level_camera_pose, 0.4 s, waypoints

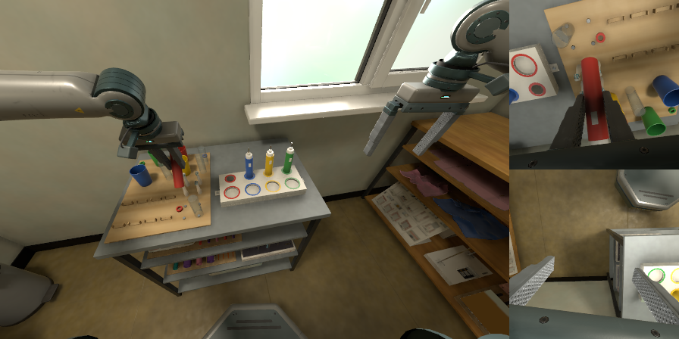R 380 285 367, 0 100 0, -100 0 -1, 128. L -252 368 398, -2 95 30, -99 2 -13, 29. Base. Camera 1324, 0 70 71, 100 0 0
R595571342500600500400500499128 L437592350498595530401502487029 B500500500

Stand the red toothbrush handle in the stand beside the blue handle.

L468598363494570571400500491000
